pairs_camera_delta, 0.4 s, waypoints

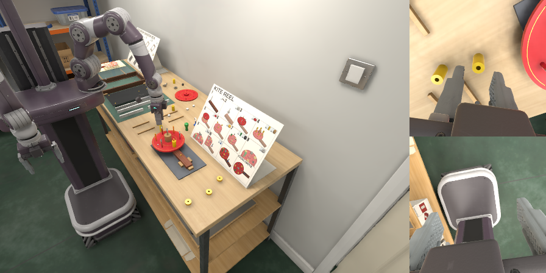R -633 112 891, -1 77 64, -81 37 -46, 94. L -237 -86 1179, 0 77 64, -5 64 -77, 34. Base. Camera 755, 0 -77 -64

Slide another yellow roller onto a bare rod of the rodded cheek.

R: position x=+0 y=+0 z=+0 | L: position x=+1 y=+34 z=+27 rotation rx=-0.6 ry=+0.6 rz=+0.0 | base forward=+0 left=+0 turn_left=+0.0
